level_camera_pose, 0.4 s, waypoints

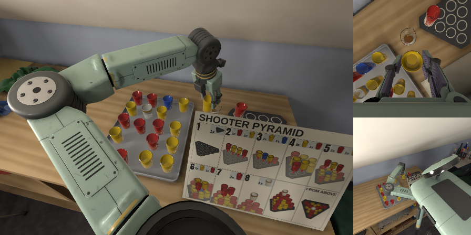R 127 422 479, 24 94 23, 69 0 -72, 46. Base. Head 12 48. Camera 585, 0 74 67, 100 0 0
R532606370524594523569500428046 B500500500 E500500

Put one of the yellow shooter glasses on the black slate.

R572612367521594527580500440039
